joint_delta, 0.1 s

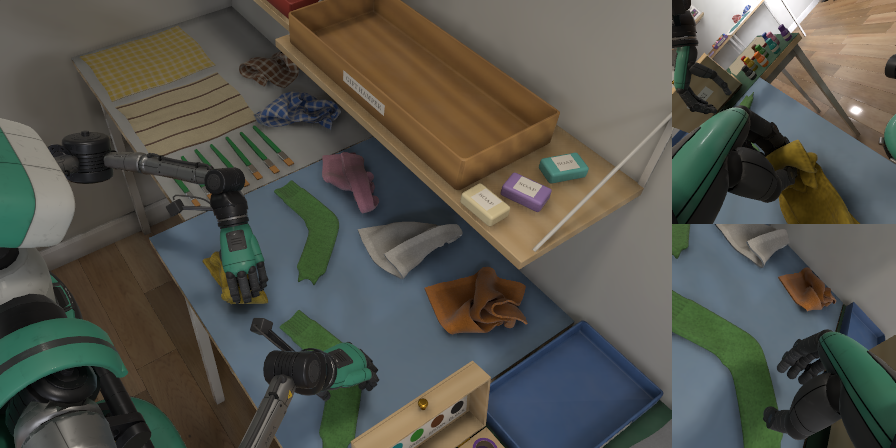R joints 68 96 -61 130 67 -52 37, 463 -326 83, 0 0 -100, 99 11 0, 42, tips 15 18 124, 21 75 125, 4 76 125, -13 76 122, -27 78 109. L joints 72 32 -66 101 102 -70 -52, 425 -41 54, -5 -17 -98, 34 92 -17, 5, tips 16 -39 123, 21 -59 125, 4 -59 125, -13 -55 122, -28 -57 109. Torso joints 171. Base. Camera 144 -751 1092, 39 54 -75, 82 -58 1

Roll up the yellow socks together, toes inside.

R500500500500500500500501t500501500i500501500m500500500r500500500l500500500 L446529538499550533448495t501492497i500506498m500502499r500499500 B500500500
